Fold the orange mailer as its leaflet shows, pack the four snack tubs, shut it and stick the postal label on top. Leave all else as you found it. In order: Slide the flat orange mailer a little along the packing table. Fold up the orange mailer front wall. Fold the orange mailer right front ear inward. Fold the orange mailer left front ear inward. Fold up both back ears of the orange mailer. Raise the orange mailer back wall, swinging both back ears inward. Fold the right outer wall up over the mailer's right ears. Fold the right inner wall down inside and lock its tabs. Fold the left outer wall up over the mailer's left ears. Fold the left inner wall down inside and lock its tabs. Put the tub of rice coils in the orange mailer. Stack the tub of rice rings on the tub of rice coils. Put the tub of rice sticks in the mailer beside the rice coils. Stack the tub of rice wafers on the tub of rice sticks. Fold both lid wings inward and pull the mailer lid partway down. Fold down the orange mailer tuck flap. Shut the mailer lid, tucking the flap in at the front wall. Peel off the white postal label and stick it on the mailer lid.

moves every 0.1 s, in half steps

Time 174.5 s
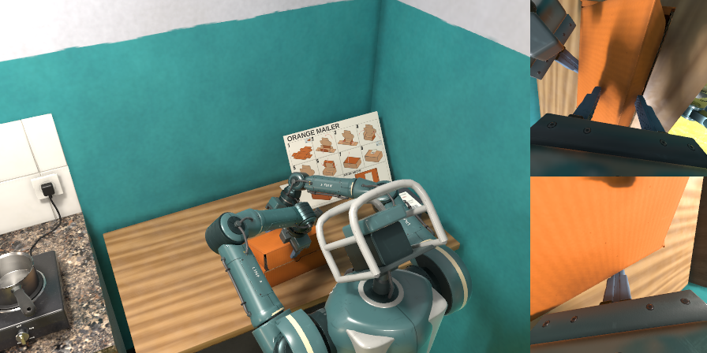C536 R493795580449582474427443462000e583738553 L510784549481591536542541419061e470705481

hold
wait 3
L506510490490500494513
R504496503 L510518481480500488523
R522472524507494496500 L511524478477500487500e493518508
R545448548517488493510 L510528481480500488500
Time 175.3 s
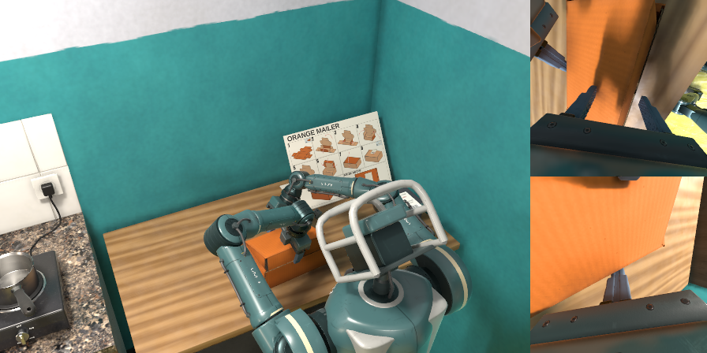C536 R495792581451583475427445459000e583736553 L511787546486596526545530415079e469707482

R561436553527482492507 L507528487481500490500
R572440545533478489509e543438499 L505524493484500491500
R583448527534476488500 L503524496490500494500
R592460514536474487500 L501526497
R599474498536474487500 L501524497497500499500
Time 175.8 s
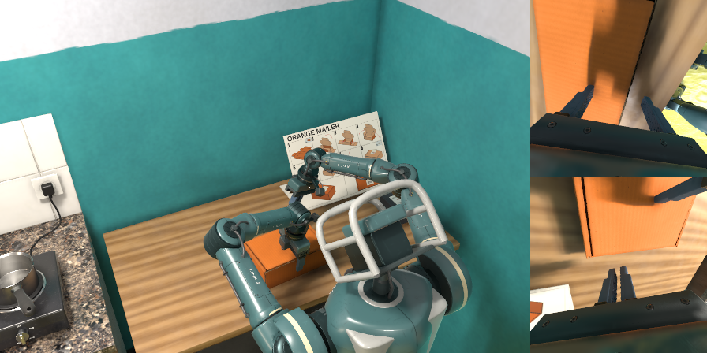C536 R513779591462592490433465435008e598721553 L512792544492598516546518413084e468712485

R601486484534476488505 L500516500
R604490477534476488500
R602494478534476486500 L500506500
R602496478534476486500e605494475 L501488497
R603494480534476486505e608514473 L497466499497500499493
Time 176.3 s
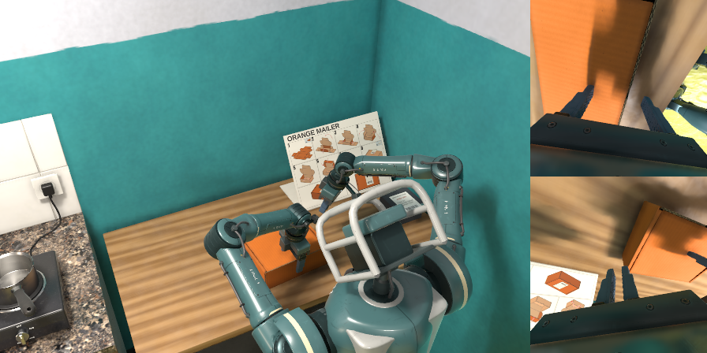C536 R543775586473595517450502414013e627712547 L512793544492598516546518413083e468713485

R606494485534476488500e607530471 L480454502496500497500
R607498492534476486503e607544467 L458458502494500497486
R603506501534476486500 L438468504493500495500
R602510508534476486500e599572455 L426476506493500495485
R605510513534476486500 L421478505491500496500
